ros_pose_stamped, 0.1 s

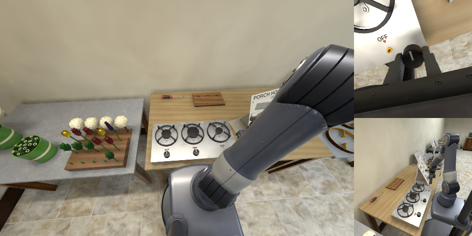R 257 -239 152, 0 0 -100, -10 -99 0, 35. Base. Camera 13 146 778, 59 -5 -81, -9 -100 0
pose: {position: {x: 0.2574, y: -0.2389, z: 0.1521}, orientation: {x: -0.999, y: 0.051, z: 0.000, w: 0.001}}
gripper: {position: 0.0348}
base: {forward: 0.0000, left: 0.0000, turn_left: 0.000}

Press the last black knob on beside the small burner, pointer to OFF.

pose: {position: {x: 0.2599, y: -0.1867, z: 0.1470}, orientation: {x: -1.000, y: 0.020, z: 0.000, w: 0.005}}
gripper: {position: 0.0014}
base: {forward: 0.0000, left: -0.0001, turn_left: 0.000}
